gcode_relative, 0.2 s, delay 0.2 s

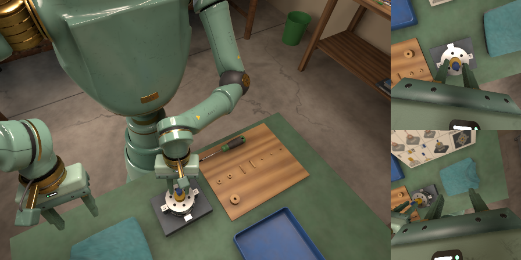R 438 -276 295, 30 -3 -95, -9 -100 0, 59. L 435 -42 157, 24 -12 -96, -47 -88 -1, 32. Base. Camera 683 -125 820, -50 27 -82, 48 88 0

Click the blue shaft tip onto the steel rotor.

T2 G91 G1 X-2.8 Y6.0 Z25.6 A0.0 B-0.3 C0.3 S35.5
